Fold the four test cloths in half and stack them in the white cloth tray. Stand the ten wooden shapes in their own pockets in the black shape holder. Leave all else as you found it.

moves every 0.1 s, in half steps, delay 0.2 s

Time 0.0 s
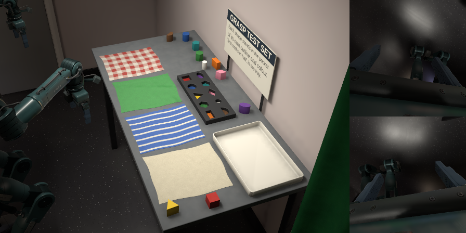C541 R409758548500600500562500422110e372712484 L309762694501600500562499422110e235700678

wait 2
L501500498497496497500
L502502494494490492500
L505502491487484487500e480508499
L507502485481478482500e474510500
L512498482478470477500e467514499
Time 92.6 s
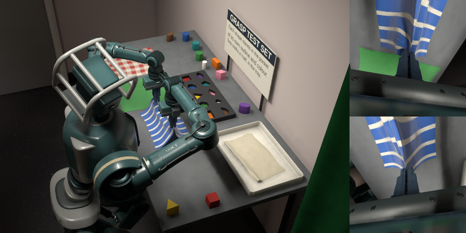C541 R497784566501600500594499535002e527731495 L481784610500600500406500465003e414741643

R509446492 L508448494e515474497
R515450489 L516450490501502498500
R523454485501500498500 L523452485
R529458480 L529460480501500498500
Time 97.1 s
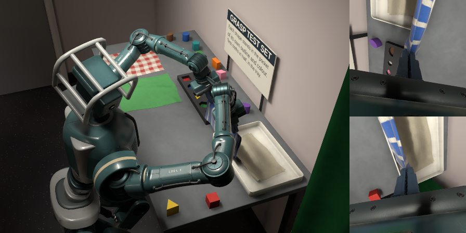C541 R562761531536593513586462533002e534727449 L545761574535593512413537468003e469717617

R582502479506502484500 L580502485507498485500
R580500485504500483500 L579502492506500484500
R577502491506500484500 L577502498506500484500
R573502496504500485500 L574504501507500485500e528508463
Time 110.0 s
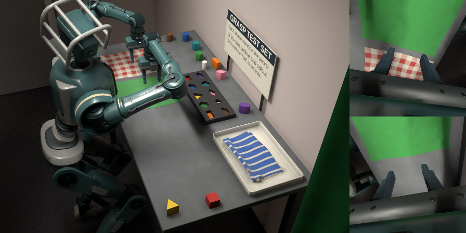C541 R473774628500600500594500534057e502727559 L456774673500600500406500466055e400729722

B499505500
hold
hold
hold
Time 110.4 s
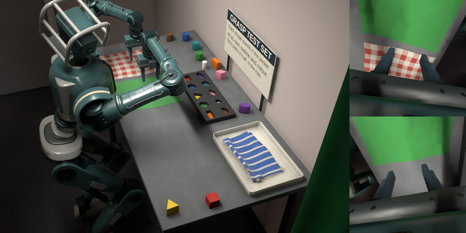C541 R471774631500600500594500534057e501727561 L455774676500600500406500466055e399729725

hold
R500512500 L502512501
R501526498500502500500 L503524500500502500500
R501544498500504500500 L506544502500504500500
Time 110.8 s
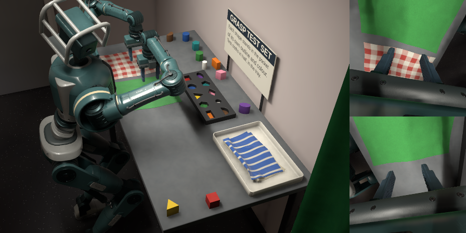C541 R471775631500600500594500534057e501727561 L455775676500600501406500466055e399729725

R501558498501504498500 L507558504
R501568498500504497500 L507566504498504499500
R503570500500504500500 L507568501500504497500
R501566498500504500500 L506566502500504497500
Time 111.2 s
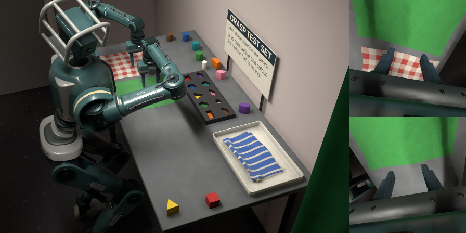C541 R472786631501600500595499532057e502733561 L457786676500600500405500468055e400734726

R503562497501504498500e506524499 L506560502501504498500e503514503
R501554498 L504552501
R501548498500502500500 L503546500500502500500
R500544500 L503542500
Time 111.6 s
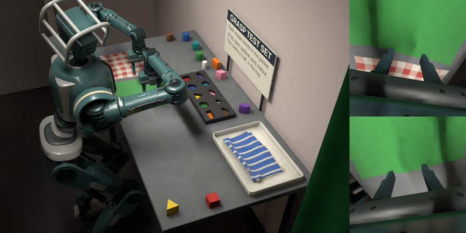C541 R472799631501600501595499530057e503739561 L458799677501600501404501471055e402737726

R500538500 L502538501
R500532500 L500532500
R501526498 L498526499
R500516500 L498516499
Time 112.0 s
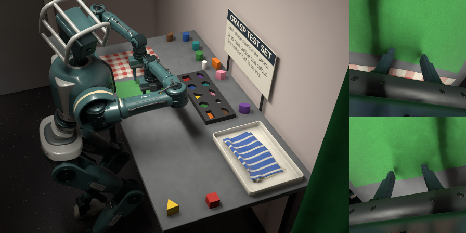C541 R472807631501600500596499529057e504743562 L458807677501600500404501471055e403741726

hold
hold
R500500500
hold
R500504500 L500502500
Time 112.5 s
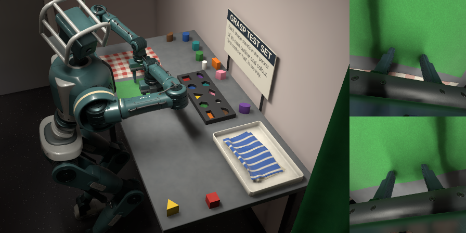C541 R472809631501600501596499529057e504745562 L458809677501600500404501471055e403741726

R500506500 L500506500
R500508500 L500508500
R500510500 L500508500
R500510500498500499497 L500508500
R500512500
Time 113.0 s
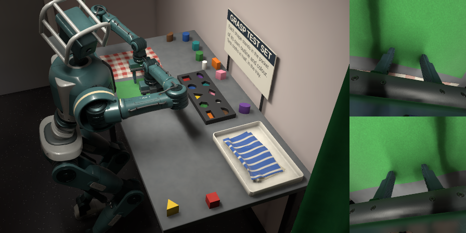C541 R472810631501600501596499529057e504745562 L458810677501600501404501471055e403742726

R501510498
hold
R501508498
hold
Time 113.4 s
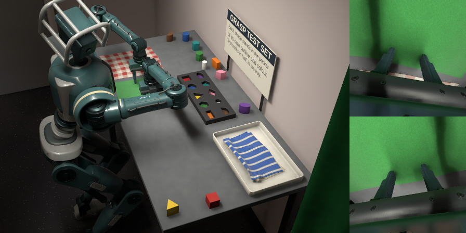C541 R472810631501600500596499529055e504745562 L458810677501600501404501471055e403742726

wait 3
R501508498500500500490 L500508500500500500490
R501508498500500500490 L500508500500500500490
R501508498500500500490 L502506501498500499490
R503508500500500500490 L502506501498500499490
R503508500500500500490 L502508501500500500490
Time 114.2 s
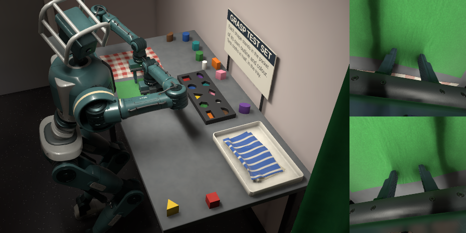C541 R472810631501600501596499529042e504745562 L458810677501600501404501471043e403742726

R503508500500500500490 L502508501500500500490
R501508498500500500490 L502506501500500500490
R501510498500502500490 L500508500500500500490
R501508498499502502490 L500508500500500500490
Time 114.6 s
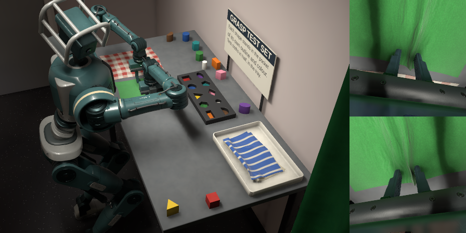C541 R472810631501600501596499530024e504745562 L458810677501600501404501471025e403742726

R503508500499500502490 L500508500500500500490
R503508500498500499492 L502508501500500500492
R500510500500500500494 L503506503500500500494
R500510500500500500495
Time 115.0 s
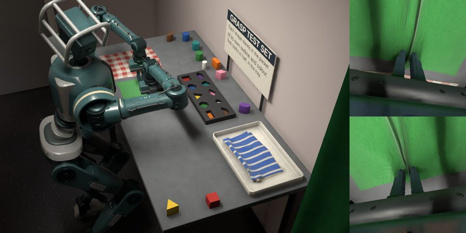C541 R472810631501600501596499529010e504745562 L458810676501600501404501471009e403742726

hold
R501508498 L503508503
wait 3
R501510498
L503506503
hold
hold
L505508504
